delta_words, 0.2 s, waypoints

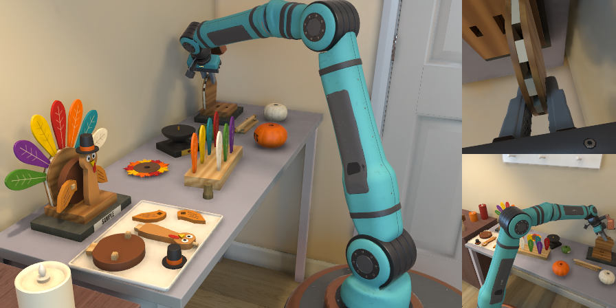R -70 417 1779, 19 77 61, -95 0 30, 16. Base. Camera 556, 1 37 93, 100 -2 0

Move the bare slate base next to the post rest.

R right 1 up 21 near 3 tipaway 1 ccw 1 tipright 1 close 16 B500500500
